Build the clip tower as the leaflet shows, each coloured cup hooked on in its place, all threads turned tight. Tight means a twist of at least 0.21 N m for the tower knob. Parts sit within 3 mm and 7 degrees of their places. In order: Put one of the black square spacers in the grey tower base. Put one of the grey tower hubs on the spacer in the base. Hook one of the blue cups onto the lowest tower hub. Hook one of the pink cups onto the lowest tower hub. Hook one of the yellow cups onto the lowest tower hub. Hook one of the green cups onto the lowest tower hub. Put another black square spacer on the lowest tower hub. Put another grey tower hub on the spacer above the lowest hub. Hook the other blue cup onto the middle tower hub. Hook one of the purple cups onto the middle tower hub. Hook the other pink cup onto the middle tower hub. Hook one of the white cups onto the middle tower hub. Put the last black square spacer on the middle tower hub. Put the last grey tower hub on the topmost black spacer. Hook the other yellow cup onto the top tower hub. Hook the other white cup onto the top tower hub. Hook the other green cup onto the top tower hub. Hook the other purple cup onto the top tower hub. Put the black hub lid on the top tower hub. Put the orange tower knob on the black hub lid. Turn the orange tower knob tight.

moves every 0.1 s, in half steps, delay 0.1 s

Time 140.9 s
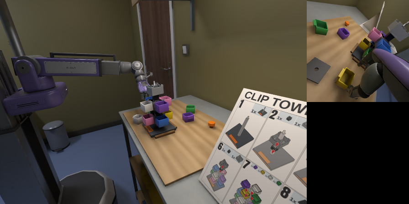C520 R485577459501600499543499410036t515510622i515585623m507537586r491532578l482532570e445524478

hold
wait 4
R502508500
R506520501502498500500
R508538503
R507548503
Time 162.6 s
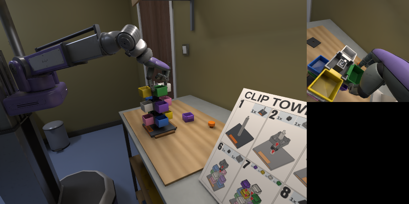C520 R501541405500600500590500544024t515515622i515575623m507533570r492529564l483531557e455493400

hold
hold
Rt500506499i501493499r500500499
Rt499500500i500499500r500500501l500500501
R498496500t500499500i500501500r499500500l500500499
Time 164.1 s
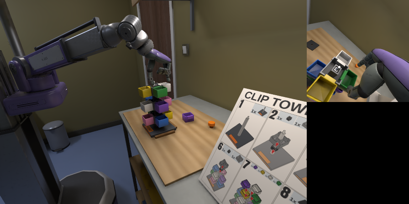C520 R504532406499600498590502543036t515509622i515585623m506535581r491530574l482531565e458486402

R611528543476504501500i499500500m500501503r500501502
R610558547472506502500m500501504l500501502
R598582547470506500500
R574602550469508498500
R554616553467508497500
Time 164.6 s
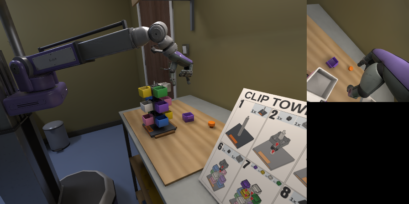C520 R526539414496598481592511539035t515510622i515585623m506536586r491532578l482532570e481491418

R530624558467510497500
R514622559467512497500
R502606554471512498500
R499590547477508497500
R496560531484506498500
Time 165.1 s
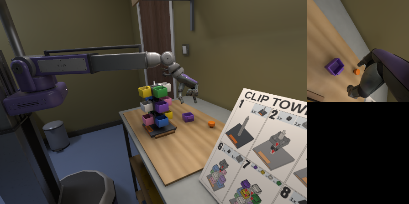C520 R536569427494589455595519526035t515510622i515585623m506536587r491532578l482532570e489516442

R497540521490504499500
R497518508
hold
hold
hold
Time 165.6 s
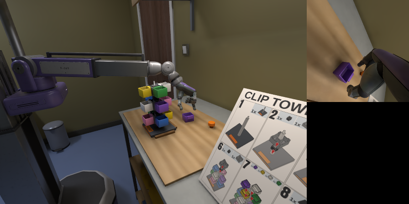C520 R536578431493585448595521521035t515510622i515585623m506536587r491532578l482532570e489525450

hold
hold
R498496498
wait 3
R498508498
R498522498
R498540498500498500500
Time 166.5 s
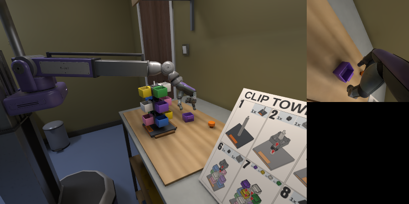C520 R536579431493585448595521521035t515510622i515585623m506536587r491532578l482532570e489525449

R498550500
R498546500
R498530500t500501500i500498500
R498514500t500505500i500495500
Rt500508500i500492500
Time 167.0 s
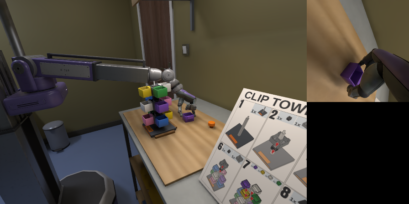C520 R536588431493585448595521522035t515510622i515585623m506536587r491532578l482532570e489534449

Rt500510500
Rt500508500i500494500
Rt500499499
Rt501502499i501490500m500499497r500499496l501500498
Rt501508498i501486499m500498496l502499496
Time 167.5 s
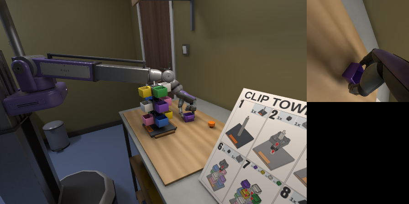C520 R536589431493585448595521522026t515517623i515580623m507536587r491532578l482532570e489535449

R498490498t501511498i501489499m500498496r500499496
R498474500t501515498i501487499m500498496r500499496l502500496
R489452508m500498496r500499496l502499496
R471430522500498500500m500499496r500499496l501499496
R446412536500494500500m500499496r500499496l501499496
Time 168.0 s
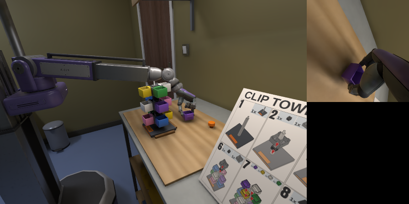C520 R535585431494585448595521522025t515515622i515576623m507533581r492530573l483531564e488531449

R424398549502492500500i502486498m500499496r500499496l501500496
R410394549502490500500m500499496r500499496
R401392544502488500500t500513498m500499496r500499496l500500498
R396392525502488500500m500499496r500500496l500500498
R391390503500486502500
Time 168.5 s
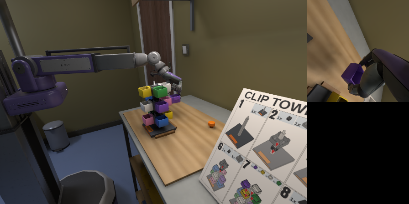C520 R518562442498586448594520529024t515515622i515576623m507532575r492529568l484530558e469511457

R392396479498484502500t501513498m500500497r500500497l500501499
R395402460498484502500
R410422450498486500500
R430444447498488500500
R453470452498492500500
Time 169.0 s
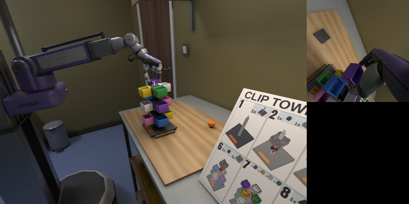C520 R494539437504585448589520540024t515515622i515576623m507532570r492529565l483531556e444492451

R478494461498496500500
R494506475
R500506488
hold
hold
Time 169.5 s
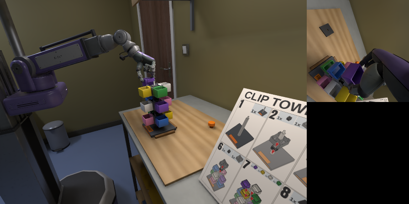C520 R488536430507585447588520544024t515515622i515576623m507532570r492529565l483531556e438490444

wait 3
R500500500
hold
hold
Rt503513498m500501499r500500498
hold
hold
R502500498
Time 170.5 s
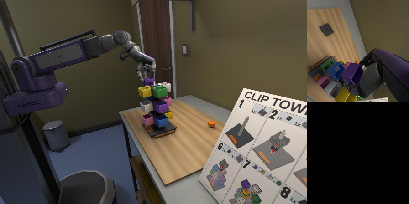C520 R489536430507585447588520544025t516515622i515576623m507532570r492528564l483531556e438490444

R503504493502500500500t500514498i501487499
R505510491
R505514489502502500500
R503516492502502498500
R501516494
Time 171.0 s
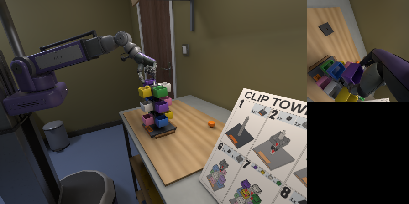C520 R489538429507585448588520544024t516515622i515577623m507532570r492528564l483531556e439492443

R500516498502500498500
R498514500
R498512500
R498508500
hold
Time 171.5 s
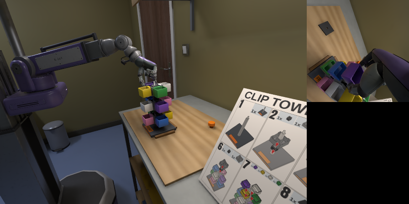C520 R490542428507586449588518543024t516515622i515577623m507532570r492528564l483531556e439495442

hold
R500500500
hold
hold
R498498500t500507499i501493500r500500499
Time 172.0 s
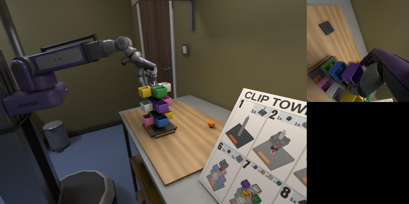C520 R490543428507586449588518543024t516515622i515577623m507532570r492528564l483531556e439496442

Rt500501500i501500500r500500499
Rt500499500i500501500r499500500
R500498500r499500500
Rt500499500i499500500r500500499
R500496500t500499500i500501500r501500500
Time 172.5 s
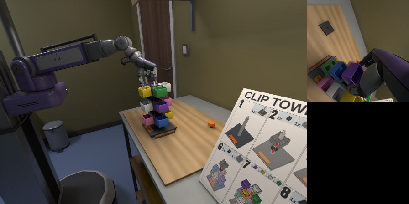C520 R490543428507586449588518543027t516514622i515579623m507532570r492528564l483531556e439496442

R498484498t500495500i500505500m500500501l500500501
R498468498t500494500i500507500m500501508r499501505l500499505
R498450500t500496500m500502509r499501506l500500509
R499446504t499499500m500502509r499503507l500500508
R501460520504502501500m499503508r499502507l500501508
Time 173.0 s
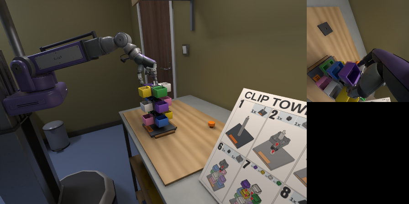C520 R490537428507586449588518543036t516508622i515585623m507533576r492529569l483530561e439491442

R501484538510504503500i500501500m499502507r499501506
R507518566517506504500t500498500i500502500m500501505l500502505
R512546587523506505500m500501502r500500502l500501502
R520572598529504504500m500501502l500501502
R526586595533502503500
